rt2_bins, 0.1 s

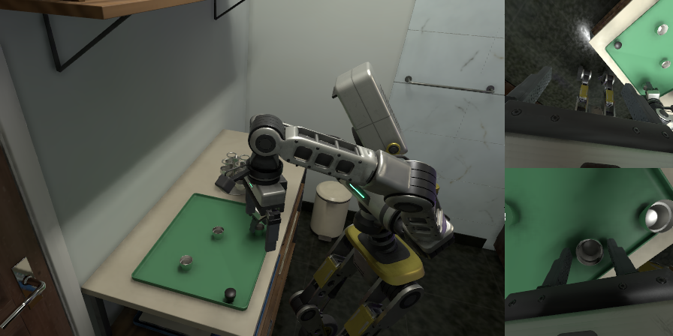R 336 -207 46, 11 -25 -96, -90 -43 0, 56. L 495 176 402, 0 0 -100, 0 -100 0, 110. Base. Camera 706 674 869, -30 -80 -52, -94 33 5

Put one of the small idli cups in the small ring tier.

0 128 128 128 128 128 128 126 128 128 128 128 128 128 0 128 128 128
